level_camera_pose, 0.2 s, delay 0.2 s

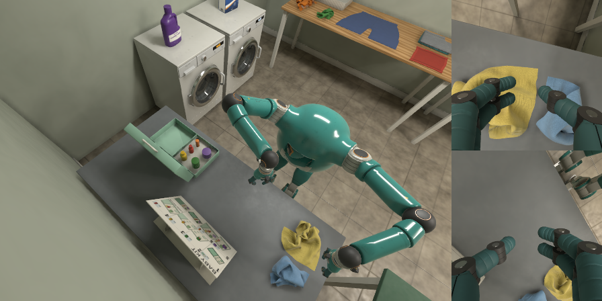R 210 963 397, 1 100 1, 96 -1 28, 28, tips 0 -23 145, 12 22 147, -12 21 147. L 496 1043 46, 8 100 -5, -49 0 -87, 28, tips 0 23 146, 12 -21 146, -12 -22 146. Base. Camera 1967, 4 86 51, 100 -5 0
R553741349501600501596499528028t500500500i500500500m500500500 L624761262508600495451500413028t500500500i500500500m500500500 B500500500

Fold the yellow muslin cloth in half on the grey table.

R569751330501600500600499497028 L622772262501600501454501411028t500499500
